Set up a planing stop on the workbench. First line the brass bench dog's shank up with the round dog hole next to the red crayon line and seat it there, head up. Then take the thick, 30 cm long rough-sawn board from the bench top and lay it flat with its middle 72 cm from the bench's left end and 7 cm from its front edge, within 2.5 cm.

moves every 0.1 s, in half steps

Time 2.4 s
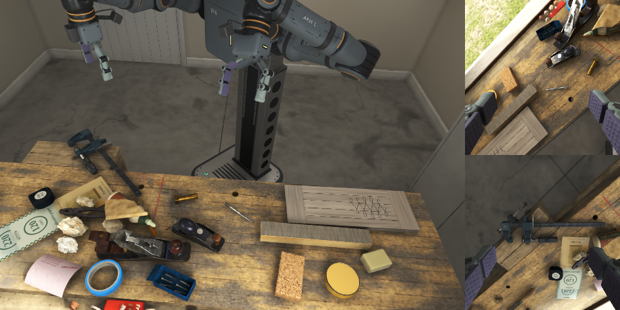C546 R410619449500600500565500424106e441589519 L509606402481578440431533565106e589602445

R501500506 L501498504
R501496506 L501494504e500496500
R503486506e500488500 L501484504e500488500
R503470508e500474500 L501470504e498474500
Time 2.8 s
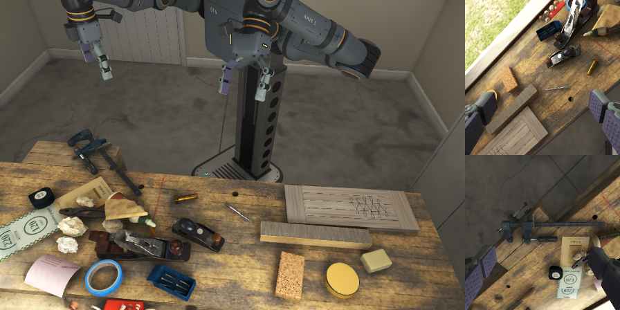C546 R410617449500600500565500424106e441588519 L509605402481578440431532565106e589601446

R503456508e500460500 L501454504e503452505
R501444506e500448500 L501442504e512420518
R501432506e502438502 L499430504e521382537
R501436506e502440502 L499434504e513404524
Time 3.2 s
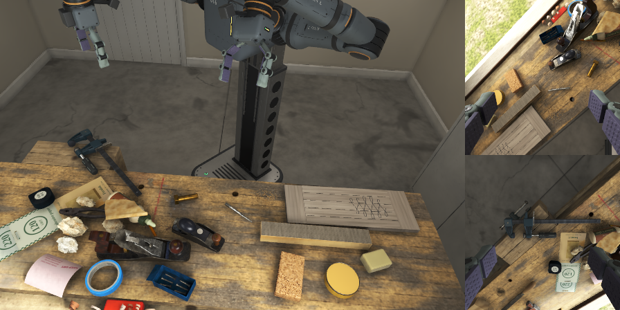C546 R410607449500600500565500424106e441579519 L509595402481578440431533565106e591588448

R501438508e500442500 L499436504e505426511
R501442506e500446500 L499442504e500442502
R502446502e500448500 L500444500e498448498
R501444504e500446500 L500444502e498448498
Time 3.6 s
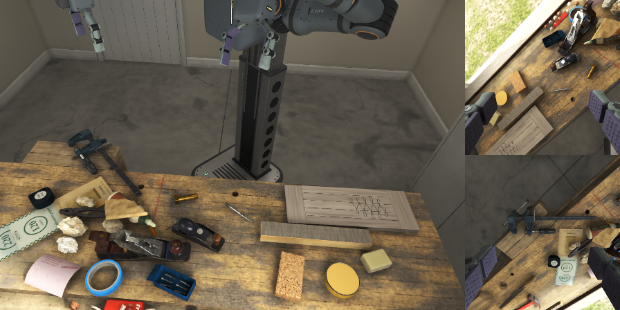C546 R410597449500600500565500424106e441569519 L509585402481578440431532565106e592576450

R501444506e500446500 L499442504e499452496
R501442506e500446500 L501440506e500444500
R501442506e500446500 L501440506e500442502
R501444506e500446500 L501444504e498450498
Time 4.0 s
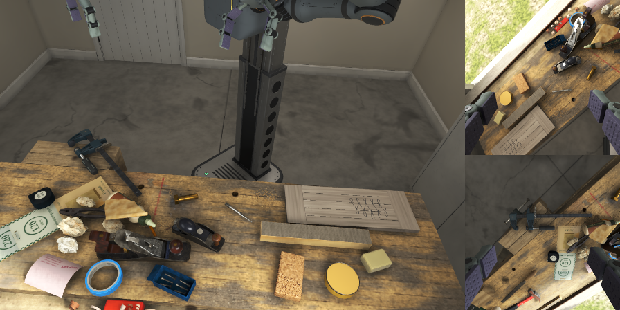C546 R410587449500600500565500424106e441559519 L509574402481578440431532565106e592566450

R501452506e500450498 L500452502e487484476
R501464506e498462498 L500464502e477512463
L500478502e482518471
Le491508489
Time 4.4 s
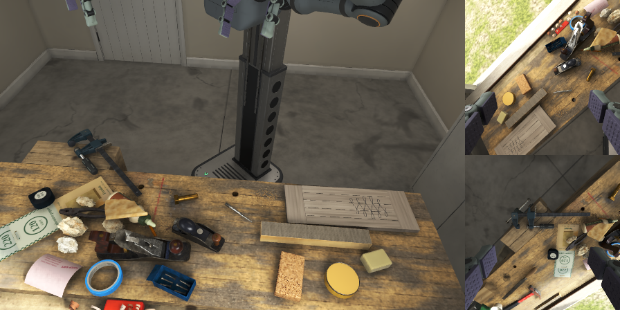C546 R410581449500600500565500424106e441552519 L509569402480578441431532565106e589565445

hold
hold
hold
hold
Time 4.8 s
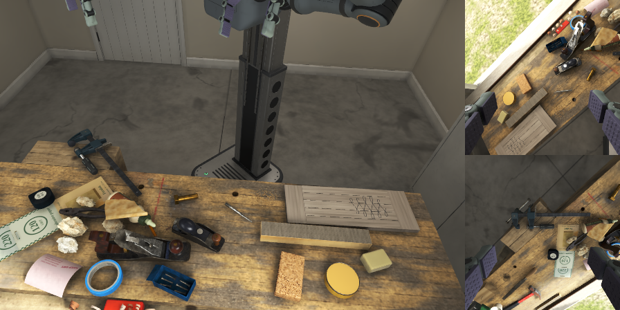C546 R410581449500600500565500424106e441552519 L509569402481578440431532565106e589565445

hold
L498502502500498502500
L490506497503494508500
L479516491509488519500
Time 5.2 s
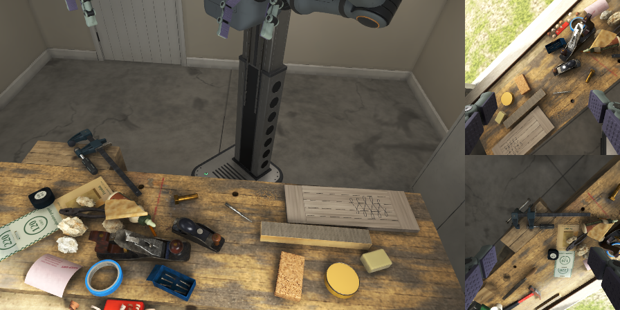C546 R409581449500600500565500424106e441552519 L508569402480578441429530564106e589565445

R503498508 L464528481516482530500
L451544473525472542500e475544474
L438560465533462551500
L429574460542452560500
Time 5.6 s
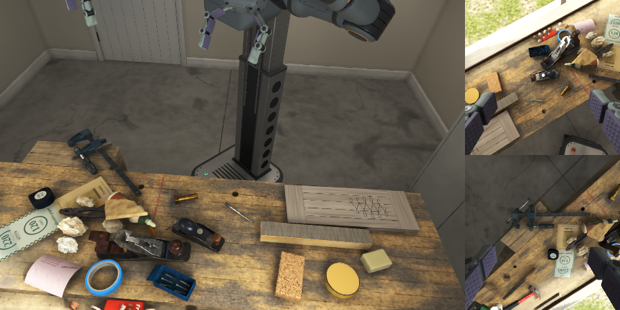C546 R410581449500600500565500424106e441552519 L499578396469580449414500551106e585572441

L421592457552442566500
L419610457559432569500
L421630459567424570500
L424648463573418569500
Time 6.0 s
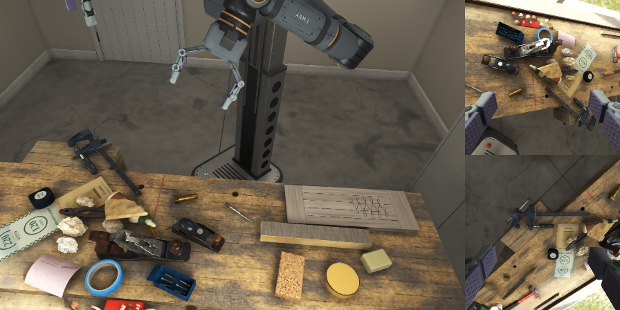C546 R409581448500600500565500424106e441551519 L484598387454580463413451504106e577589437

L431664470580412563500
L440676480585408558500
R503500508 L450688493586406552500
L461692507585408546500
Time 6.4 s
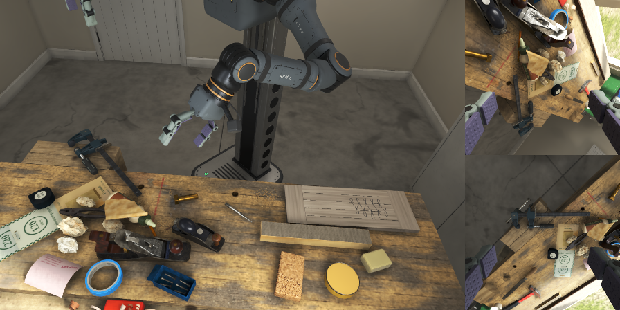C546 R409581448500600500565500424106e441551519 L474630383442578475451442435106e571609441

L473690519582412537500
L484678528577418531500
L491664537569426526500
L496644542560434518500
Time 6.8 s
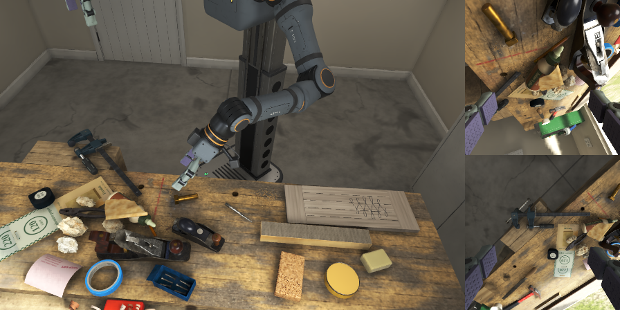C546 R410581448500600500565500424106e441551519 L470662387438576481501477403106e567625451

L501620540549446513500
L501590534537458509500
L502558527524472505500
L502530516514486504500
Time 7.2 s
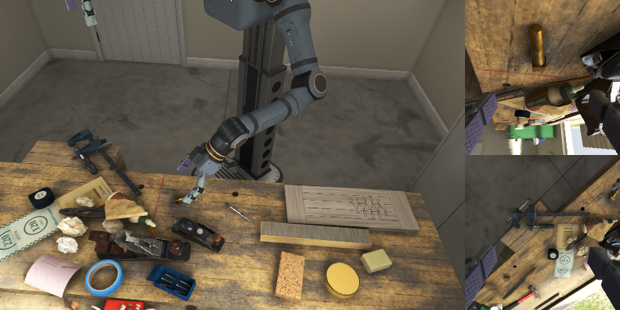C546 R410581449500600500565500424106e441551519 L470677393438577482526499403106e565633459

hold
hold
hold
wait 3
L501494504
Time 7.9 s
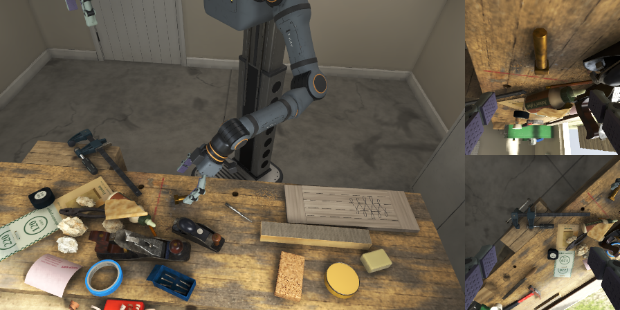C546 R410581449500600500565500424106e441551519 L470678393438577483527501404106e565633459

L501494506
hold
L501496504
hold
hold
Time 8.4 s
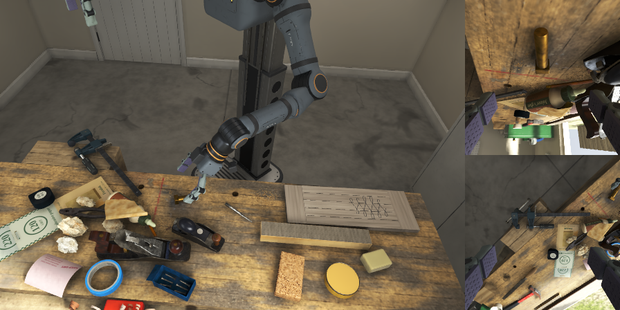C546 R410581449500600500565500424106e441551519 L470678393438577483527500404106e565633459

L500500502498500500460
L496504501498500500460
L492510501500498500460
L488516500500498500460
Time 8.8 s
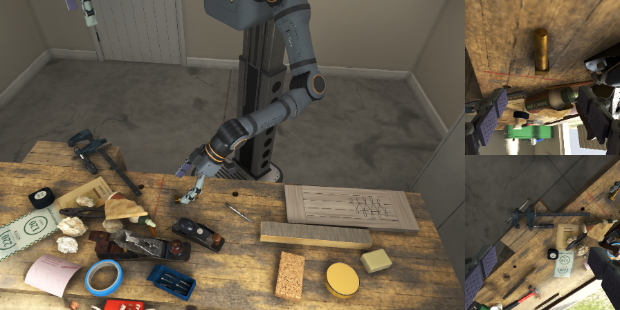C546 R410581449500600500565500424106e441551519 L470679393438577483527500404079e564634460

L488520500500498500460
L486522500498498500468
L488524498
L490526501
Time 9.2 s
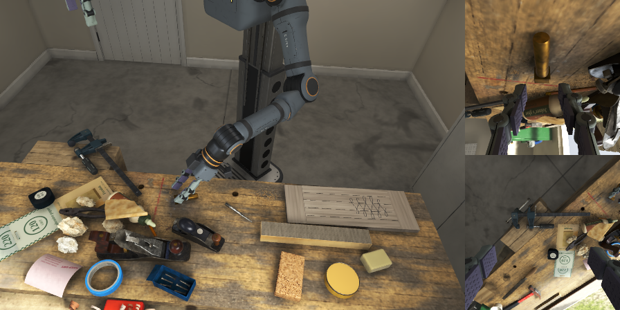C546 R410581449500600500565500424106e441551519 L467684392438577482528500404040e560636461

L494530501
L497530504
L500524502
L502516502
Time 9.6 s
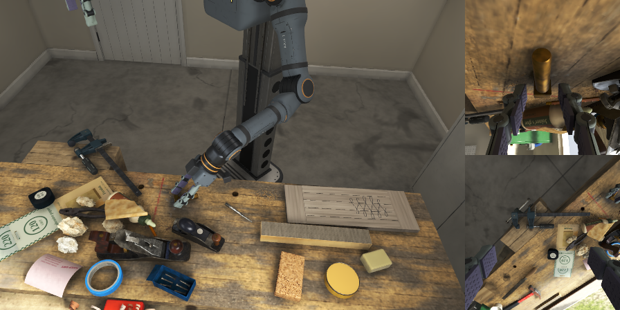C546 R410581449500600500565500424106e441551519 L466689392438576482528500404040e557638463

hold
hold
hold
L499498504500500498472
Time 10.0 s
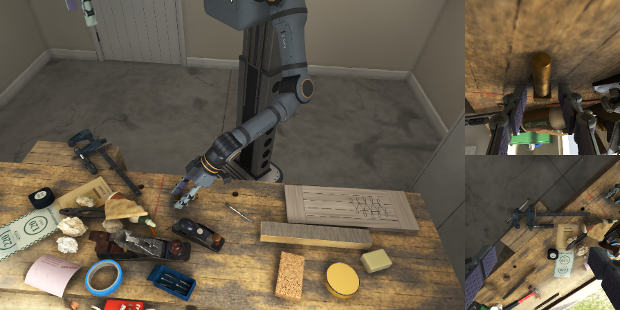C546 R410581449500600500565500424106e441551519 L467690392438577482528500404040e557639463

hold
hold
L502498502
hold
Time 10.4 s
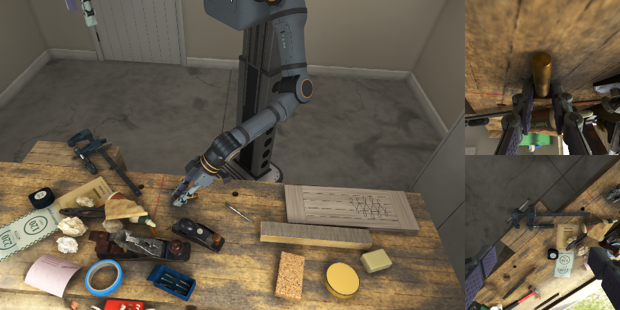C546 R410581449500600500565500424106e441551519 L466690392439577482528500404021e556639463

hold
L502496502
L502492502
L502488502
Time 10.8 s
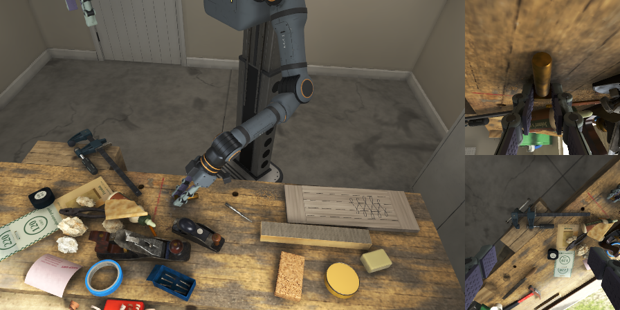C546 R410581449500600500565500424106e441551519 L467690392439577482528500404021e556639463

L503482505500508500500
L509480505500516502500
L517480506498530502500
L525484509500540500500
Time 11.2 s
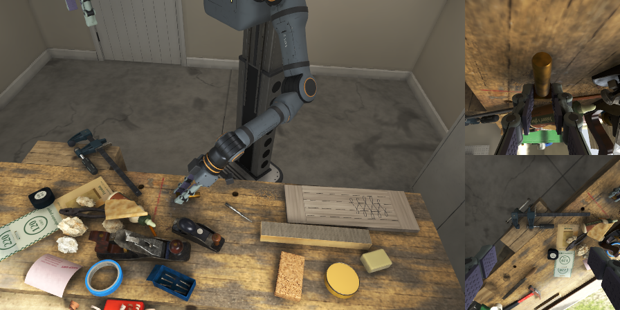C546 R410581449500600500565500424106e441551519 L468687393437577489517499401021e558637461

L531488510500550500500
L533492513500554500500
L533494513500556502500
L531496512500556500500
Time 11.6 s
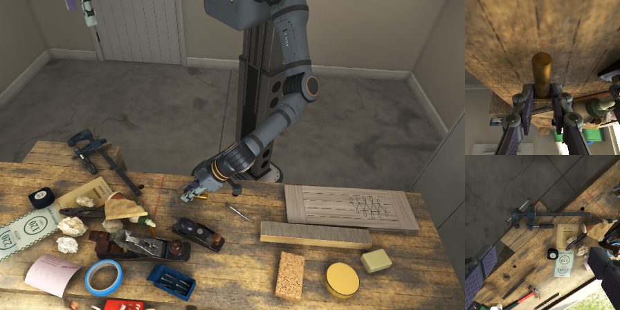C546 R410581448500600500565500424106e441551519 L474687394436577510484500401021e558633456

L527500512500548500500
L521506511498540500500
L513510508498526500500
L507512505498516500500
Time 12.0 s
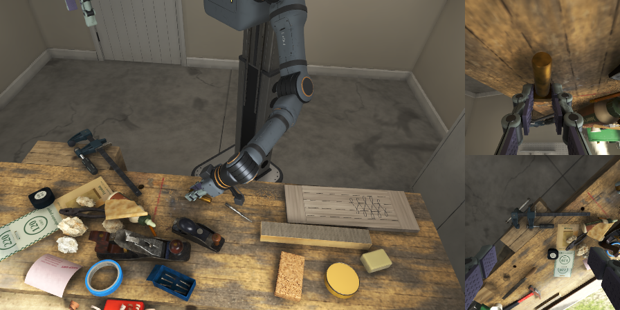C546 R409581448500600500565500424106e441551519 L477688395440576524462499407021e553631452

L503508505
L503506505
L502502502
hold
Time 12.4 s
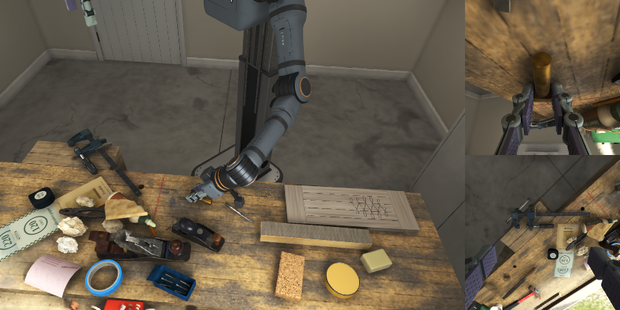C546 R410581448500600500565500424106e441551519 L478690395441577525460499408021e551631452

hold
hold
L499496504500500500517
hold
hold
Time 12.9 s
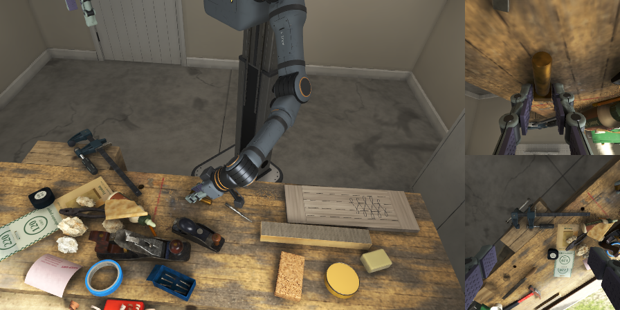C546 R410581448500600500565500424106e441551519 L478690395441577525460499408030e551631452

hold
hold
L501498504499500494500
L499496504496500487500
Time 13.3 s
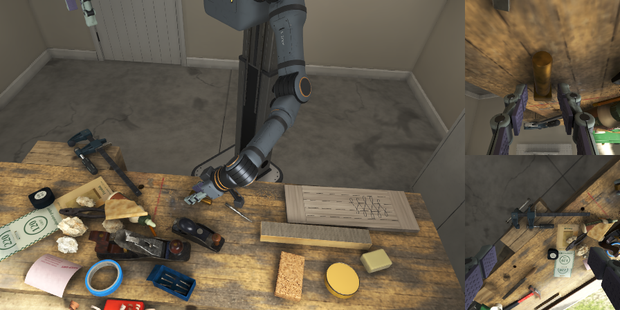C546 R410581449500600500565500424106e441551519 L478690395442577525460499408038e551631452

L497494504489500476500
L495492505483500465500
L495492507478502453500
L493492507475500446500
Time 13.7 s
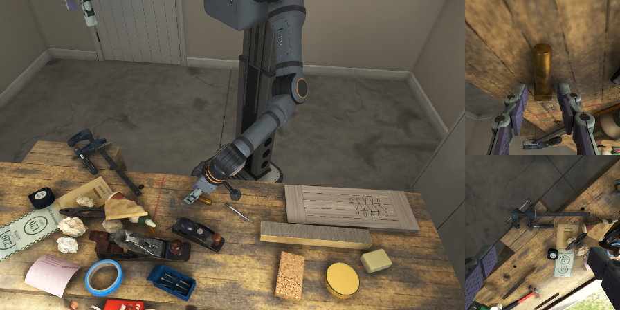C546 R410581448500600500565500424106e441551519 L477689396457589518460499408038e548633453

L493496505474500442500
L493498505474500440500
L493498507474500440500
L493496507474500440500
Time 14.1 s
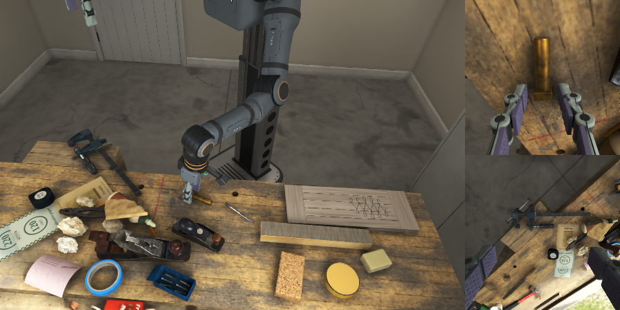C546 R409581449500600500565500424106e441551519 L476689396491600503460499408038e534636457

L493494509474500440500
L493494509474500438500
L491496509472502438500
L491498509474502440500
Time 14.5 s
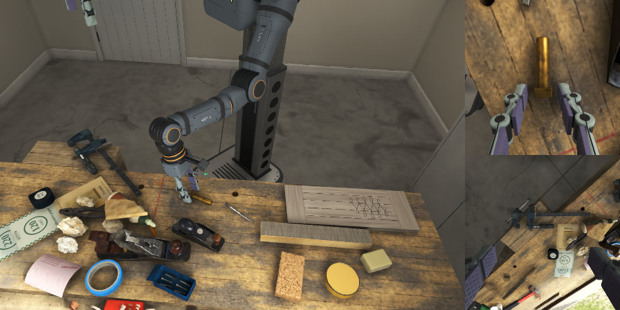C546 R410581449500600500565500424106e441551519 L475689397527595488460500408038e516635463

L493500509475502444500
L495500507478502451500
L497500508483502463500
L497500506487502476500
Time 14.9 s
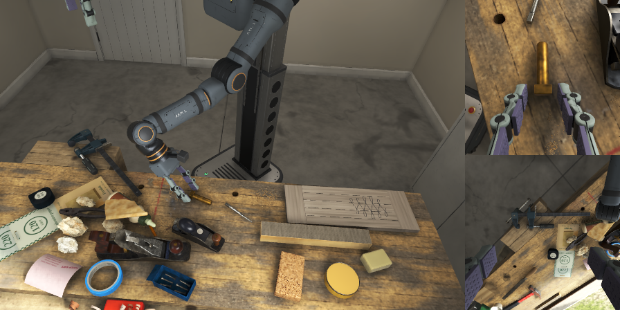C546 R409581449500600500565500424106e442551519 L473689397555580476460500408038e502628465

L499498506494502487500
L501498504
hold
hold
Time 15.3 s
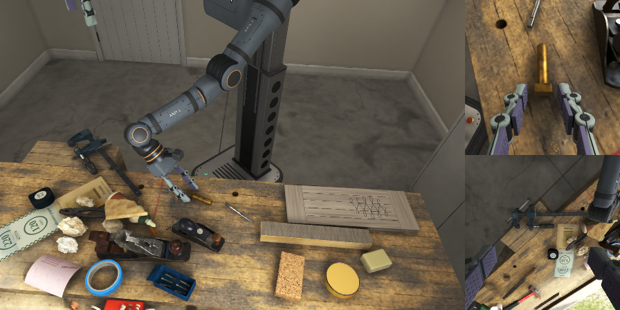C546 R410581449500600500565500424106e442551519 L473690398559576474459500409038e499626465

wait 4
L503496505
hold
hold
hold
L501498504500500500474
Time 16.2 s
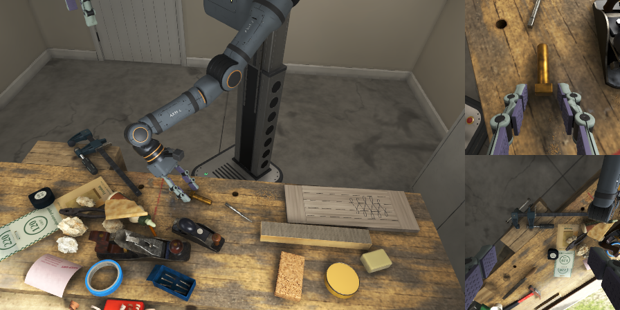C546 R409581449500600500565500424106e441551519 L473690398559576474459500409038e500627465

hold
hold
hold
hold
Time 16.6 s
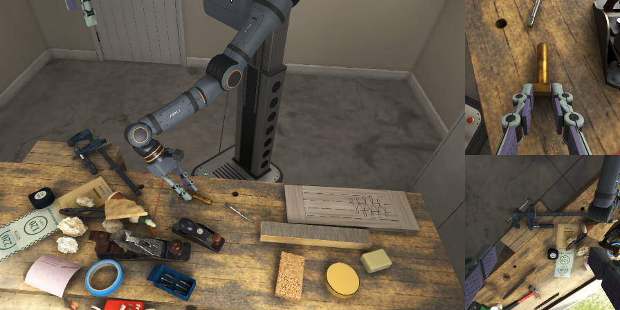C546 R409581449500600500565500424106e441551519 L473690398559576474459500409022e499626465

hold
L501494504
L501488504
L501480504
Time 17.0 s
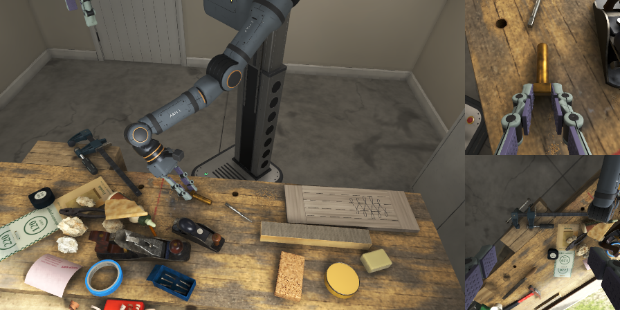C546 R409581448500600500565500424106e441551519 L473690398559577474459500409021e500627465

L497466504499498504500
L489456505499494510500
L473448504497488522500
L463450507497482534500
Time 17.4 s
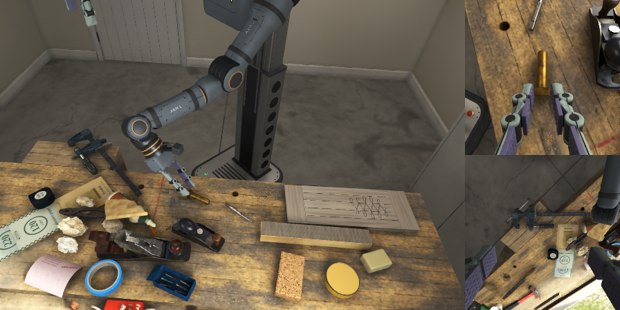C546 R410581449500600500565500424106e441551519 L471683398555580475462497408022e501628466

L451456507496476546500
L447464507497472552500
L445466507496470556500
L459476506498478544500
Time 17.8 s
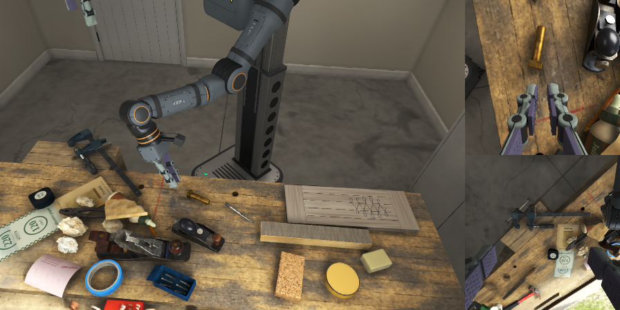C546 R409581449500600500565500424106e441551519 L462677399532592480480486403012e504630465

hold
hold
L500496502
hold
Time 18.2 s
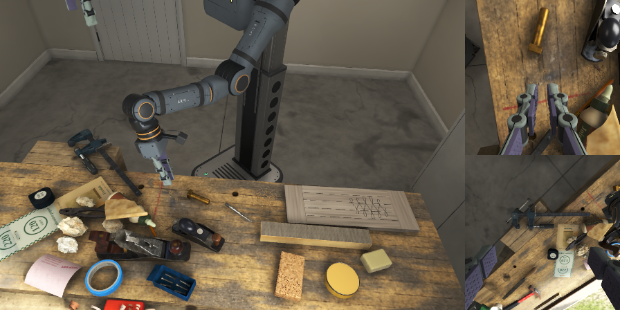C546 R410581449500600500565500424106e441551519 L459675399523595481486484402012e505631465

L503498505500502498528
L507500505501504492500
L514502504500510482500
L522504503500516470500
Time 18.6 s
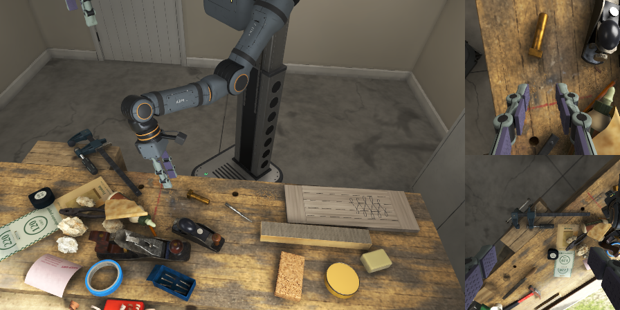C546 R410581449500600500565500424106e441551519 L460676399529594480481485403040e505630465

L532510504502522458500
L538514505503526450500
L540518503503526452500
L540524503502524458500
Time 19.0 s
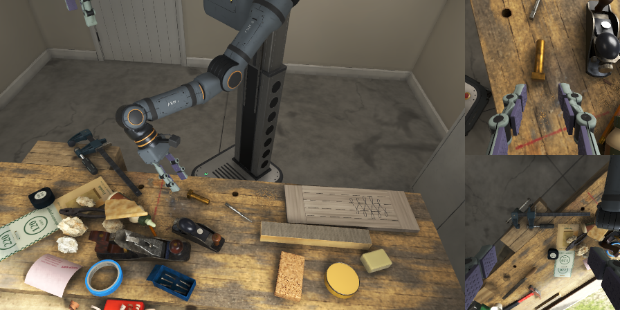C546 R409581449500600500565500424106e442551519 L467679399551583476464495407040e500628466

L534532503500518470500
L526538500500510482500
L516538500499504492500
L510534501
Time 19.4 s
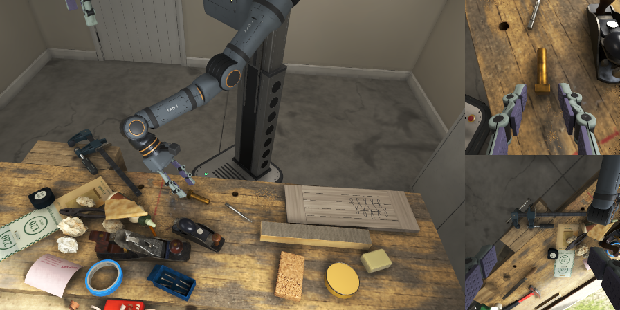C546 R410581449500600500565500424106e442551519 L471686399558577473458500409040e499627466

L506526503
L502518502500500500500
hold
hold
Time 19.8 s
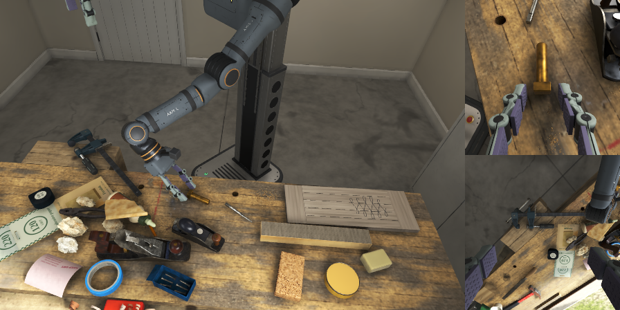C546 R409581449500600500565500424106e442551519 L471689398559576473458500409040e498625465

L501498504
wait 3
L503496505500500500472
hold
hold
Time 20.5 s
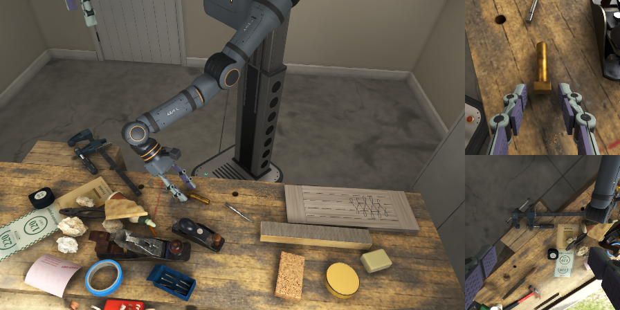C546 R409581449500600500565500424106e441551519 L471690398559577473458500409037e498625465

hold
hold
hold
hold
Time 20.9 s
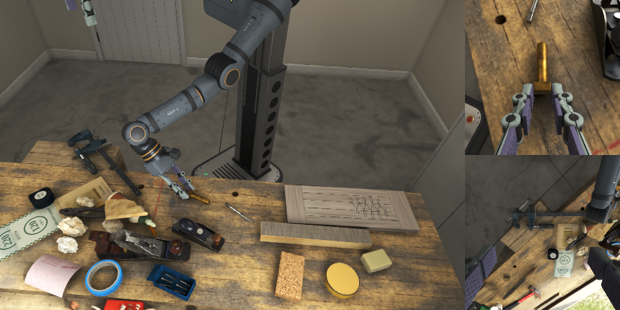C546 R409581449500600500565500424106e441551519 L471690398559577473458500409021e498625465

hold
L502492502
L502486502
L497474504499500504500
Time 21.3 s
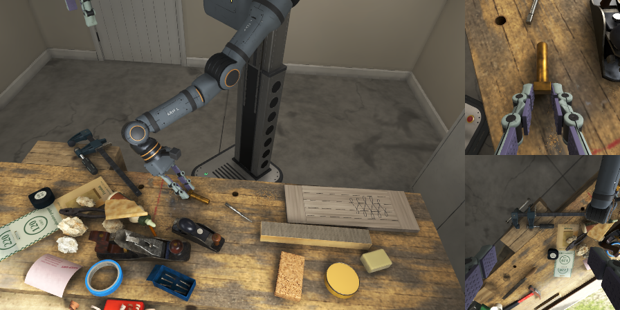C546 R409581448500600500565500424106e441551519 L471689398558577473458500409021e498626465

L493460505499498508500
L481452505498492516500
L469448506496486526500
L457450506497478538500
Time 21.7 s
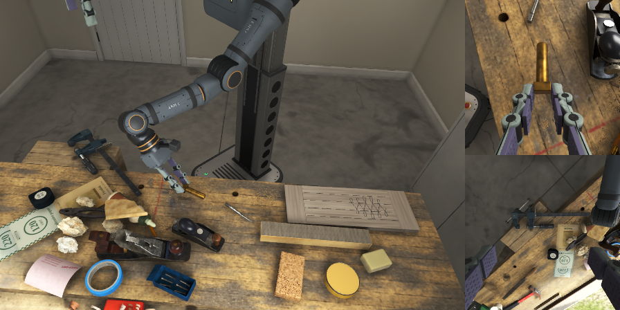C546 R410581449500600500565500424106e441551519 L467681399550583475464494407021e500628466

L449456507497474548500
L447462507496472556500
L446466509496472558500
L450468509496470558500
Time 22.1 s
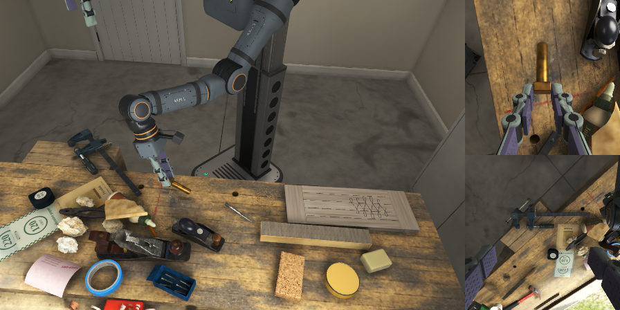C546 R409581448500600500565500424106e441551519 L457675399523595480484483403021e504630466

L454470510496470558500
L456472512496470558500
L460474513496470560500
L462478515496470560500
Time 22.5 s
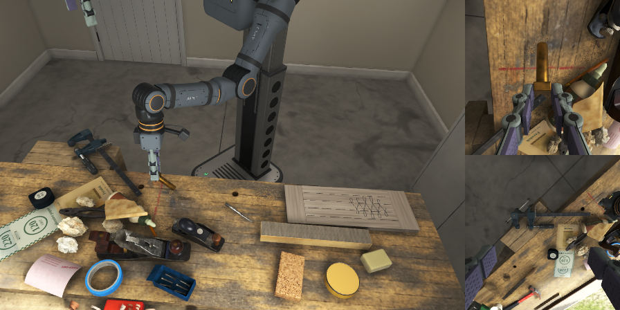C546 R409581448500600500565500424106e441551519 L449670401492597478509479403021e511635467

L466482515496470558500
L467484518496470558500
L467486518496470558500
L469490522496470560500
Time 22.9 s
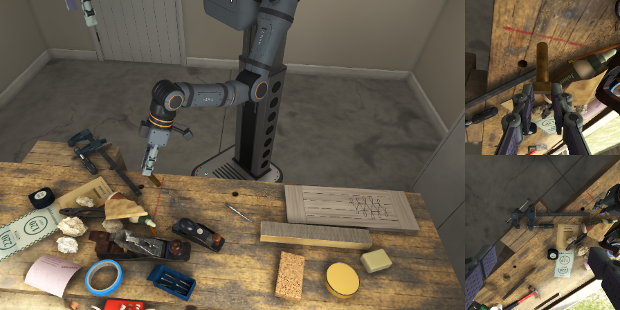C546 R410581449500600500565500424106e441551519 L443668403463589472533484407021e521641471

L471494522496470560500
L475500523497472554500
L477510519498476546500
L482518516497482536500
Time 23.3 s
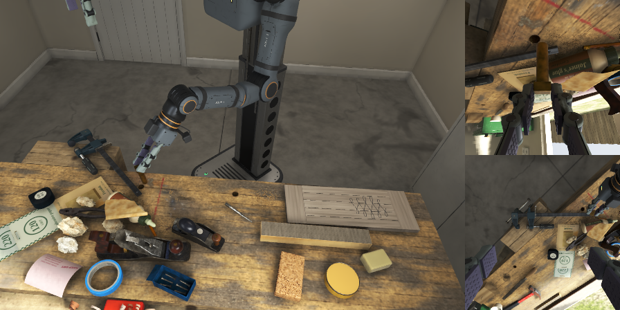C546 R410581449500600500565500424106e441551519 L439669406443573462551496414021e531647479

L486524510499490524500
L491522507498494512500
L495518503499498504500
L497510504
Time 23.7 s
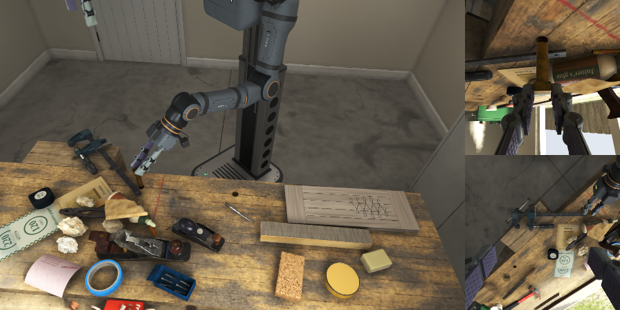C546 R409581449500600500565500424106e441551519 L437673407439568460555499416021e533648483

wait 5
L500496502
hold
L500496502
L500496502
hold
hold
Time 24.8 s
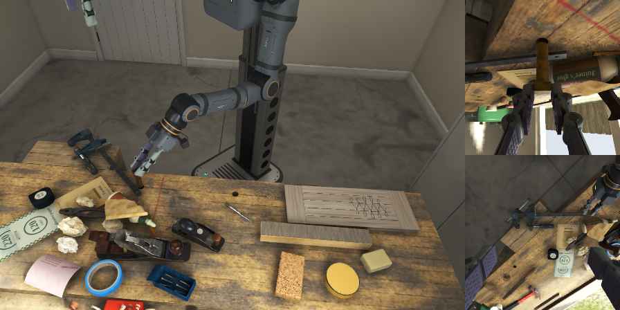C546 R410581449500600500565500424106e441551519 L437674407439568460554499416021e533648483

L502498502500500502500
L502500502
L504504503502500502500
L501506504
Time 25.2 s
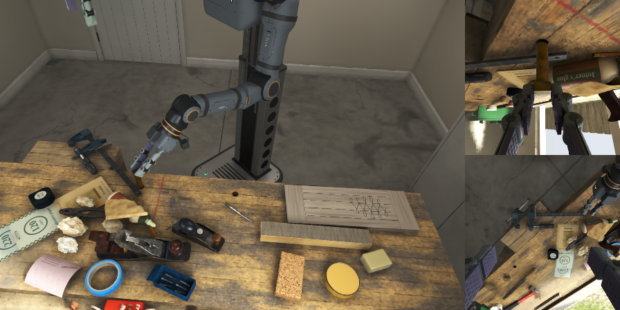C546 R410581449500600500565500424106e441551519 L437675407438567460554500416021e533648483

L501508504
L501510504
L502512502
L502512502
